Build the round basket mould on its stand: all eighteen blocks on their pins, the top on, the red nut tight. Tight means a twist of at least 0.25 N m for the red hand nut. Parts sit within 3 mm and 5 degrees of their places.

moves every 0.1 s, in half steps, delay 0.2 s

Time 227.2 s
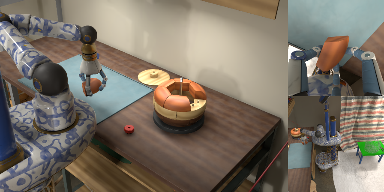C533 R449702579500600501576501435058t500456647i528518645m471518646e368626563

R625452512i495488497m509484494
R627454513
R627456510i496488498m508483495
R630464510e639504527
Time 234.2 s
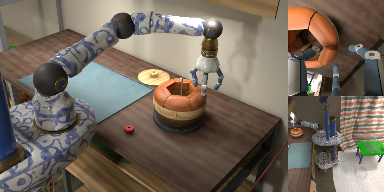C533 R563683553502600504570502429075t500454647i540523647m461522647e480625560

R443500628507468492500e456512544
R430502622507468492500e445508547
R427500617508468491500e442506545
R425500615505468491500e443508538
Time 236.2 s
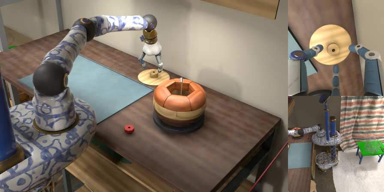C533 R515709647513597521599486500075t500454647i540523647m461522647e439640585

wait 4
R497512495t500506500i495497500m505498500
R497526495t500510500i491495500
R498538496t500505500i496497500m505498500
R498542496t500505500i496497500m505497500
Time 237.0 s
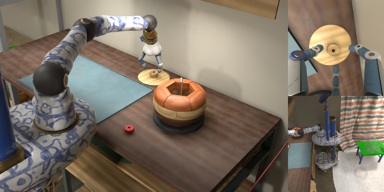C533 R515709647513597521599486500075t500454647i540523647m461522647e439640585

R498538496t500501500i499499500m501499500
R495530496t500506499i494496499m505496499
R495516496t500502500i498499500m502498500
Rt500506498i494497498m507496498
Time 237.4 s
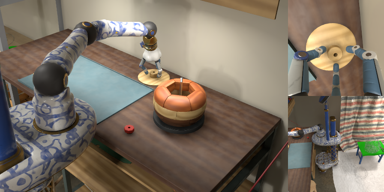C533 R515718647513597521599486500060t500463647i533519647m467519647e439644586

Rt500499500i501501500m501500500
Rm499501500
Rt500501501i499500501m501500501
Rt500508501i493496501m507496501
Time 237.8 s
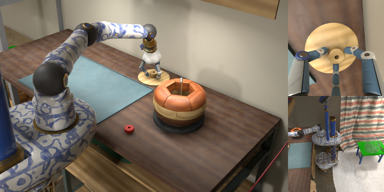C533 R515720647513597521599487500051t500467646i529517646m471517646e439645586

Rt500501500i498499500m502499500
Rt500507498i491495497m509494497
Rt500512496i485491494m515491494
Rt500517494i480488491m520489491
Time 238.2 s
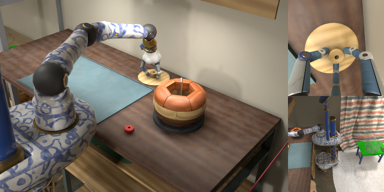C533 R515720647513597521599487500045t500470647i527516647m474515647e439645586

R498498496m518490492
hold
R498494496t500514495
R498484493
R498470487
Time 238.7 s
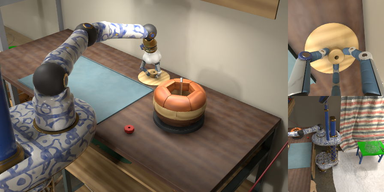C533 R515720647513597521599487500039t500472646i524514646m477514646e440645586

R498446469501502498500e497484500
R500424449501504498500
R499410425498510499500
R501408405498516499500
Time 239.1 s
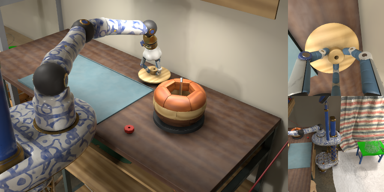C533 R515712643514597521599486499039t500472646i524514646m477513646e437641586

R502410395498522499500e475448492
R500412391499524502500e480456490
R501416389499524502500
R505420385497524500500
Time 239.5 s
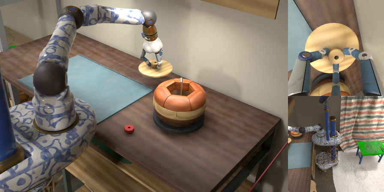C533 R516694624517597520598486487039t500472646i524514646m477513646e427627584

R508426382497526500500
R509434378497526500500e506470487
R513440376498526499500e515478489
R522448375498524499500e528480490
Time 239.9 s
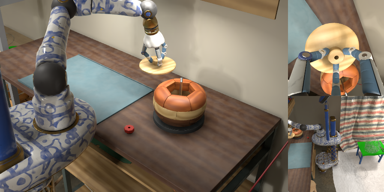C533 R517678601519597517594487470039t500472646i524514646m477513646e422615580

R535458382497524500500e549484490
R547468392497522500500e566492492
R562482408497518500500e583500490
R572494422498512499500e594506490
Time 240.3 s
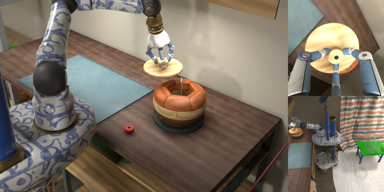C533 R522669577522597513588486455039t500472646i524514646m477513646e424608577

R566500443500508500500e584512492
R547502462
R528502477
R516500485
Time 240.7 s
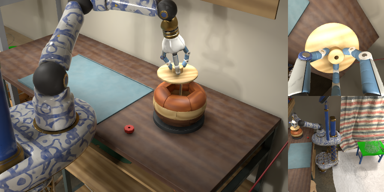C533 R536667563522597511584487448039t500472646i524514646m477513646e439607574

R507498492
R501498496
hold
hold
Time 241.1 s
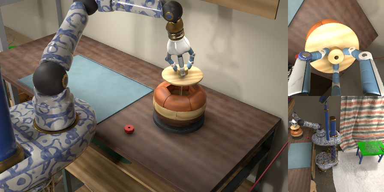C533 R540667560522597511584486448039t500472646i524514646m477513646e445607573

hold
R497506497499500504500
R498514496499500507500
R498516496
R497516497
R497522497
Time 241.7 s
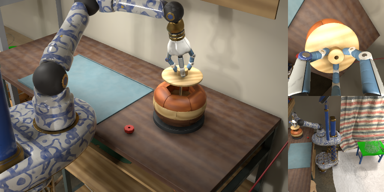C533 R540668560521597510584488448039t500472646i524514646m477513646e446607572

R497530497
R497536497e514532512
R498540499
R498538499
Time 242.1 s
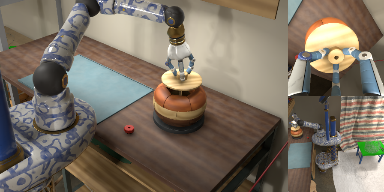C533 R540674560519598511585489448039t500472646i524514646m477513646e447609573

R497530497t500515494i483490492
R497522497
R497514497
R500508497
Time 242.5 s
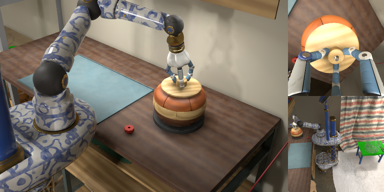C533 R540681560519598511585489448039t500472646i524514646m477513646e448612575

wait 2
Rt500511496i487492495m513493495
Rt500504499i495497499m505497499
Rt500499500i501500500m499500500
Rt500499500i501501500m499501500
Rt500499500i501501500m499501500
Rt500498500i502501500m498501500
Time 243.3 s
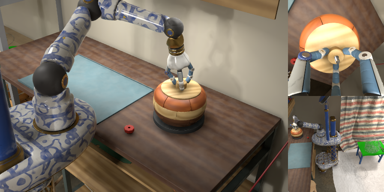C533 R540683560519598511585489448042t500470646i525514646m475514646e448613575

Rt500498500i502501500m498501500
Rt500498500
Rt500498500
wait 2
R497500497
R497498497
R497486497
R498472499m499501500
R497452497i501501500m498501500e505496497
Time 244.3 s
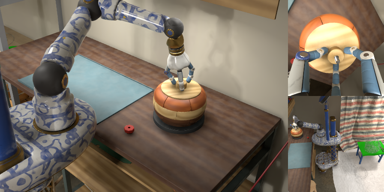C533 R540683560519598511585489448048t500467646i528516646m473515646e448613575

R491440495e501492496
R476446485500498500500i501501500m499501500
R459462474497496500500
R438482464496488499500t500499500i501500500
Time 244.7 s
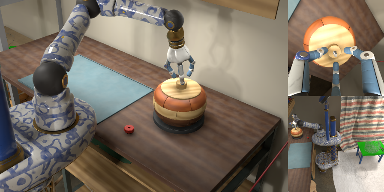C533 R539674560520597511585489448050t500467646i528516646m472516646e446609574

R425504461496482499500e452490506
R424528460496480499500e457500510
R432546462494480500500
R447548469494484500500m499500500
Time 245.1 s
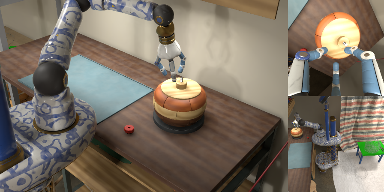C533 R528670554520597510588487455051t500466646i529517646m471517646e437604573

R460538478496490499500
R475524486
R484514491
hold
